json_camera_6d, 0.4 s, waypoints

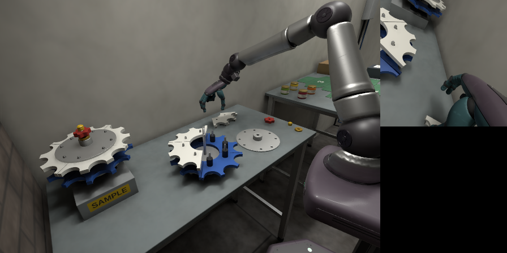R 112 -88 967, 8 87 48, -100 7 5, 71, tips 15 4 124, 24 90 125, 7 90 125, -10 40 66, -21 39 59. Base. Camera 1374, -8 -87 -48
{"arm": {"position": [0.112, -0.088, 0.967], "rotation": [-0.010, 0.484, -0.875, -0.997, 0.067, 0.049], "gripper": 0.071, "thumb": [0.015, 0.004, 0.124], "index": [0.024, 0.090, 0.125], "middle": [0.007, 0.090, 0.125], "ring": [-0.010, 0.040, 0.066], "little": [-0.021, 0.039, 0.059]}, "base": [0.000, 0.000, 0.000]}

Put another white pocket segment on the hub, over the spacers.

{"arm": {"position": [0.142, -0.099, 1.017], "rotation": [-0.477, 0.459, -0.749, -0.875, -0.167, 0.455], "gripper": 0.071, "thumb": [0.015, 0.004, 0.124], "index": [0.024, 0.090, 0.125], "middle": [0.007, 0.090, 0.125], "ring": [-0.010, 0.040, 0.066], "little": [-0.021, 0.039, 0.059]}, "base": [0.000, 0.000, 0.000]}
